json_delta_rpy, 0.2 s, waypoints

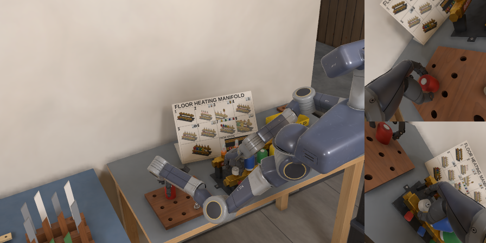R 478 118 83, 3 -19 -98, 98 18 -1, 38, tips 15 20 125, 24 73 126, 6 73 125, -10 40 66, -21 39 59. L 588 393 43, 0 0 -100, -82 57 0, 52, tips 15 -14 124, 24 -80 125, 6 -81 125, -10 -40 66, -21 -39 60. Base. Camera -565 955 1129, 75 -42 -51, -53 -85 -7

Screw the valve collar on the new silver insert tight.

{"right": {"position": {"x": -8.7, "y": -15.0, "z": 0.5}, "rotation": {"roll": -4.7, "pitch": -1.2, "yaw": -6.0}, "thumb": {"thumb_x": 0.2, "thumb_y": 0.5, "thumb_z": 0.0}, "index": {"index_x": 0.0, "index_y": 0.7, "index_z": 0.0}, "middle": {"middle_x": 0.0, "middle_y": -0.9, "middle_z": 0.0}, "ring": {"ring_x": -0.1, "ring_y": -0.1, "ring_z": -0.4}, "little": {"little_x": -0.1, "little_y": -0.7, "little_z": 0.5}}, "left": {"position": {"x": 0.0, "y": -0.4, "z": 0.2}, "thumb": {"thumb_x": 0.1, "thumb_y": 0.2, "thumb_z": 0.1}, "index": {"index_x": 0.0, "index_y": 0.4, "index_z": 0.0}, "middle": {"middle_x": 0.0, "middle_y": 0.4, "middle_z": 0.1}, "ring": {"ring_x": 0.0, "ring_y": -0.1, "ring_z": 0.1}, "little": {"little_x": 0.0, "little_y": 0.1, "little_z": -0.4}}, "base": {"forward": -0.1, "left": -0.1, "turn_left": 0.0}}
